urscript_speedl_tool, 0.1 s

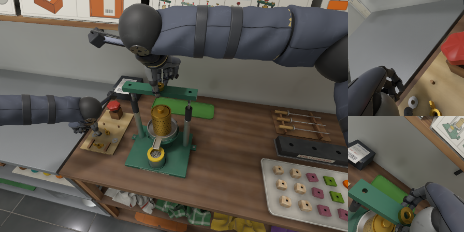R -42 296 387, 1 100 0, 22 0 98, 28, tips 15 26 124, 23 69 125, 6 69 125, -10 43 56, -22 41 51. L -330 539 419, 0 100 0, 85 0 -53, 18, tips 17 -23 106, 17 -70 107, 6 -43 75, -10 -40 66, -21 -39 59. Base. Camera 572, 0 73 68, 100 0 0

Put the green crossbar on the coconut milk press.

speedl(in_tool([0.003, 0.000, 0.025, -0.02, 0.09, 0.00]), a=5) # right
rq_move(220) # right
set_thumb([0.000, 0.000, 0.000]) # right
set_index([0.000, 0.000, 0.000]) # right
set_middle([0.000, 0.000, 0.000]) # right
set_ring([0.000, 0.000, 0.000]) # right
set_little([0.000, 0.000, 0.000]) # right
speedl(in_tool([0.000, 0.000, 0.000, 0.00, 0.00, 0.00]), a=5) # left
rq_move(206) # left
set_thumb([0.000, 0.000, 0.000]) # left
set_index([0.000, 0.000, 0.000]) # left
set_middle([0.000, 0.000, 0.000]) # left
set_ring([0.000, 0.000, 0.000]) # left
set_little([0.000, 0.000, 0.000]) # left
set_base([0.000, 0.000, 0.00])
